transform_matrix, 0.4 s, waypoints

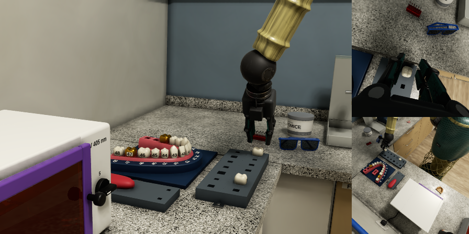R 672 -360 90, 19 -47 -86, -93 -37 -1, 38. Base. Camera 117 578 380, 67 -71 -23, -72 -69 2
matrix: 0.315 -0.929 0.192 0.672 -0.802 -0.369 -0.469 -0.360 0.507 -0.006 -0.862 0.090; gripper: 0.038
base: 0.000 0.000 0.000

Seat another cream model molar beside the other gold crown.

matrix: 0.321 -0.929 0.183 0.673 -0.802 -0.370 -0.469 -0.361 0.503 0.004 -0.864 0.056
